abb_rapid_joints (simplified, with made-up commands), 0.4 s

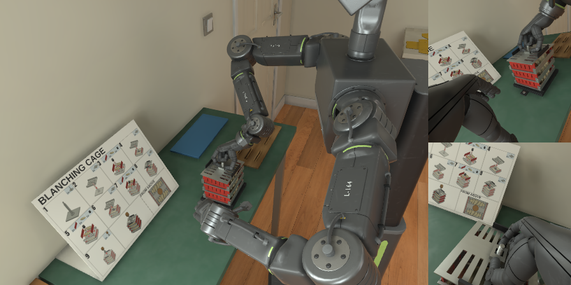R joints 86 23 -128 127 19 -81 159, 411 -25 119, 17 38 -91, 92 -40 0, 10, tips 15 24 90, 16 54 92, 5 38 53, -9 36 47, -18 35 43. L joints 48 76 -78 116 106 -28 -24, 399 204 133, -15 -34 -93, -70 70 -14, 81, tips 13 10 103, 18 -86 105, 4 -87 105, -10 -88 102, -24 -84 88. Torso joints 849. Base. Camera 280 813 855, 15 -79 -59, -99 -14 -5
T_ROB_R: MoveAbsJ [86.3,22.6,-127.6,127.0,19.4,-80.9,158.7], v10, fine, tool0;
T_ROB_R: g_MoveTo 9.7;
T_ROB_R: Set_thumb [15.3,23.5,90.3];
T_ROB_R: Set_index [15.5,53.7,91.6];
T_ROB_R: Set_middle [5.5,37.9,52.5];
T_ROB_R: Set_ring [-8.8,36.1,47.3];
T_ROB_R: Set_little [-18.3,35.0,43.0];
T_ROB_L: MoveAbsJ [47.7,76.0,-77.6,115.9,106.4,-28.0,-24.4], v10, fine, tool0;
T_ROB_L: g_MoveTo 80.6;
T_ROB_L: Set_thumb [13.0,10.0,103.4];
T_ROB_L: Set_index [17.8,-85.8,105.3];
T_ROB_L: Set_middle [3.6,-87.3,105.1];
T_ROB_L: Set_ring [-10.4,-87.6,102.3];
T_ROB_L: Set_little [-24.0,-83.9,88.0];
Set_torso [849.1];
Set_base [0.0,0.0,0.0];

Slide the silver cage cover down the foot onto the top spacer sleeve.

T_ROB_R: MoveAbsJ [86.3,22.5,-127.5,126.9,19.5,-80.9,158.6], v10, fine, tool0;
T_ROB_R: g_MoveTo 11.6;
T_ROB_R: Set_thumb [15.3,22.5,90.3];
T_ROB_R: Set_index [15.2,55.3,91.6];
T_ROB_R: Set_middle [5.5,38.0,52.5];
T_ROB_R: Set_ring [-8.5,35.9,47.1];
T_ROB_R: Set_little [-17.7,34.1,43.6];
T_ROB_L: Set_thumb [12.8,10.1,103.3];
T_ROB_L: Set_index [18.1,-88.8,104.0];
T_ROB_L: Set_middle [3.6,-89.2,105.0];
T_ROB_L: Set_ring [-10.4,-89.6,101.8];
T_ROB_L: Set_little [-24.0,-87.6,85.6];
Set_base [0.1,0.0,0.0];
